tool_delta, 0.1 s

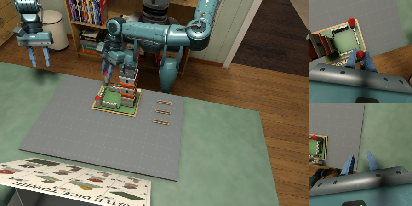R -393 564 627, 7 92 -38, -98 0 -18, 38. L -144 610 643, -22 94 -26, -77 0 64, 23. Base. Camera 1520, 8 77 63, 99 -10 0

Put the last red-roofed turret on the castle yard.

R500500500 L510500506500501500495 B500500500
